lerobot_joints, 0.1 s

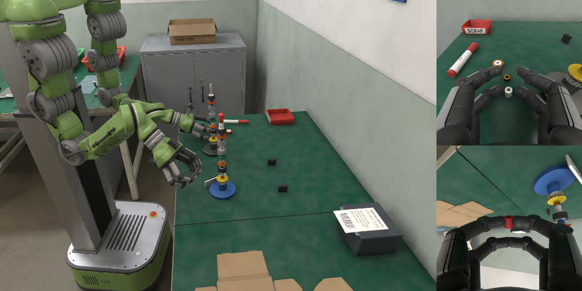R joints 17 -22 29 122 150 97 61, 501 -327 125, 71 -22 -67, 30 95 0, 7, tips 18 -11 130, 18 12 130, -18 5 129, -18 -5 130. L joints -32 -29 15 111 113 56 -47, 496 112 34, 92 12 -38, 12 -99 0, 21, tips 18 19 146, 18 -19 146, -18 -19 147, -18 19 146. Torso joints 643. Base. Camera 648 -979 678, -10 83 -55, 99 10 -2
{"right_j1.pos": 17.1, "right_j2.pos": -21.9, "right_j3.pos": 29.0, "right_j4.pos": 121.9, "right_j5.pos": 150.4, "right_j6.pos": 97.3, "right_j7.pos": 60.7, "right_grip.pos": 6, "right_thumb_x.pos": 18.4, "right_thumb_y.pos": -11.4, "right_thumb_z.pos": 130.3, "right_index_x.pos": 18.4, "right_index_y.pos": 11.5, "right_index_z.pos": 130.2, "right_middle_x.pos": -18.4, "right_middle_y.pos": 4.7, "right_middle_z.pos": 129.3, "right_ring_x.pos": -18.4, "right_ring_y.pos": -5.0, "right_ring_z.pos": 129.5, "left_j1.pos": -31.8, "left_j2.pos": -29.3, "left_j3.pos": 14.5, "left_j4.pos": 111.2, "left_j5.pos": 113.2, "left_j6.pos": 55.5, "left_j7.pos": -47.1, "left_grip.pos": 17, "left_thumb_x.pos": 18.4, "left_thumb_y.pos": 18.5, "left_thumb_z.pos": 146.2, "left_index_x.pos": 18.4, "left_index_y.pos": -18.6, "left_index_z.pos": 146.4, "left_middle_x.pos": -18.4, "left_middle_y.pos": -18.6, "left_middle_z.pos": 146.8, "left_ring_x.pos": -18.4, "left_ring_y.pos": 19.0, "left_ring_z.pos": 146.3, "t1.pos": 642.8, "forward.pos": 0.0, "left.pos": 0.0, "turn_left.pos": 0.0}

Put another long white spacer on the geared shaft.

{"right_j1.pos": 17.1, "right_j2.pos": -21.9, "right_j3.pos": 29.0, "right_j4.pos": 121.9, "right_j5.pos": 150.4, "right_j6.pos": 97.3, "right_j7.pos": 60.7, "right_grip.pos": 0, "right_thumb_x.pos": 18.4, "right_thumb_y.pos": 3.6, "right_thumb_z.pos": 120.2, "right_index_x.pos": 21.4, "right_index_y.pos": -14.5, "right_index_z.pos": 108.2, "right_middle_x.pos": -18.4, "right_middle_y.pos": -19.2, "right_middle_z.pos": 110.5, "right_ring_x.pos": -18.4, "right_ring_y.pos": 19.2, "right_ring_z.pos": 110.5, "left_j1.pos": -31.7, "left_j2.pos": -29.0, "left_j3.pos": 13.9, "left_j4.pos": 110.4, "left_j5.pos": 112.7, "left_j6.pos": 54.7, "left_j7.pos": -45.7, "left_grip.pos": 11, "left_thumb_x.pos": 18.4, "left_thumb_y.pos": 15.2, "left_thumb_z.pos": 146.2, "left_index_x.pos": 18.4, "left_index_y.pos": -13.6, "left_index_z.pos": 146.4, "left_middle_x.pos": -18.4, "left_middle_y.pos": -14.1, "left_middle_z.pos": 146.7, "left_ring_x.pos": -18.4, "left_ring_y.pos": 15.4, "left_ring_z.pos": 146.3, "t1.pos": 642.8, "forward.pos": 0.1, "left.pos": -0.1, "turn_left.pos": 0.0}
